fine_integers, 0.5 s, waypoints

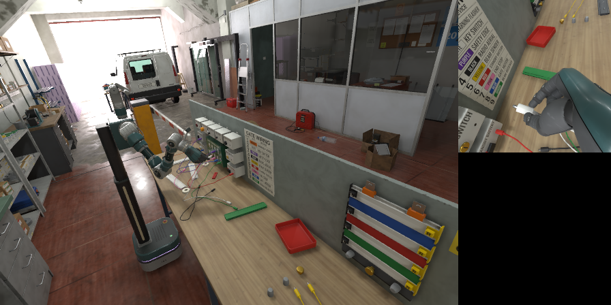R 425 -608 1152, 74 13 -66, 1 -98 -18, 2, tips 16 34 125, 16 58 125, 6 45 63, -10 43 56, -22 42 51. Base. Camera 12 -1770 1763, 39 81 -44, 87 -48 -11
42475,-60799,115208,-27091,985,-12075,199,1577,3429,12457,1585,5793,12548,641,4463,6262,-995,4316,5613,-2194,4206,5102,0,0,0

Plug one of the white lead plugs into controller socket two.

49331,-57179,107536,-27939,690,-9370,0,1691,4276,12233,1681,4986,12221,634,4471,6317,-1006,4340,5603,-2133,4126,5120,-3,0,-1
